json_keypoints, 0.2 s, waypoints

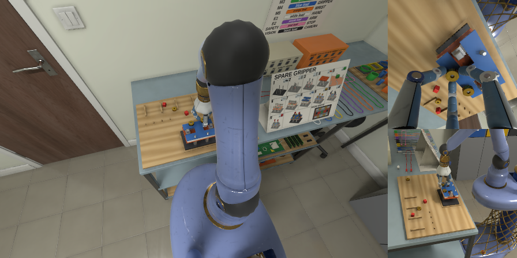R 431 -31 110, 0 0 -100, -36 93 0, 29, tips 0 -22 147, 20 11 147, -19 11 147. Base. Head -15 57. Camera 8 132 728, 52 -14 -84, -27 -96 0
{"arm": {"points": [431.2, -31.1, 230.0, 440.1, -54.1, 110.1, 422.4, -8.5, 110.0], "thumb": [0.0, -22.3, 146.8], "index": [19.8, 11.5, 146.5], "middle": [-19.3, 11.1, 146.6]}, "base": [0.0, 0.0, 0.000], "head": [-0.269, 0.999]}

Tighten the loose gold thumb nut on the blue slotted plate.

{"arm": {"points": [430.7, -30.9, 230.2, 439.7, -53.8, 110.2, 421.9, -8.5, 110.1], "index": [19.6, 12.0, 146.4], "middle": [-19.2, 11.0, 146.7]}}
